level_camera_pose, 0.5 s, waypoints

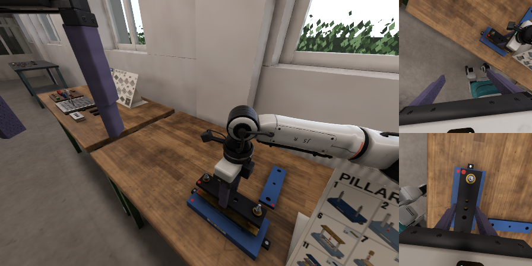R 91 410 269, 0 100 0, 63 0 78, 56. L -183 98 165, 0 100 0, 100 0 2, 128. Base. Camera 527, 0 55 83, 100 0 0
R523602317500600500563500578056 L454524291500600500600500502128 B500500500

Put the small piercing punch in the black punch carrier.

R523602317500600500563500578066
